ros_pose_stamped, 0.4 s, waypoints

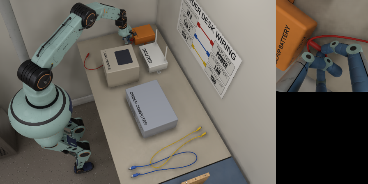R 571 384 28, 24 1 -97, -97 -6 -24, 14, tips 0 28 101, 8 2 135, -8 1 135. Base. Camera 186 -856 1308, 19 52 -83, 94 -34 1
pose: {position: {x: 0.5709, y: 0.3837, z: 0.0276}, orientation: {x: -0.722, y: 0.681, z: -0.084, w: 0.088}}
gripper: {position: 0.0139}
thumb: {thumb_x: 0.0000, thumb_y: 0.0280, thumb_z: 0.1014}
index: {index_x: 0.0084, index_y: 0.0015, index_z: 0.1346}
middle: {middle_x: -0.0081, middle_y: 0.0012, middle_z: 0.1347}
base: {forward: 0.0000, left: 0.0000, turn_left: 0.000}

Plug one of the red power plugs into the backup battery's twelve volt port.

pose: {position: {x: 0.5745, y: 0.3834, z: 0.0269}, orientation: {x: -0.723, y: 0.680, z: -0.084, w: 0.088}}
gripper: {position: 0.0000}
thumb: {thumb_x: 0.0000, thumb_y: 0.0280, thumb_z: 0.1015}
index: {index_x: -0.0023, index_y: 0.0000, index_z: 0.1284}
middle: {middle_x: 0.0030, middle_y: -0.0005, middle_z: 0.1279}
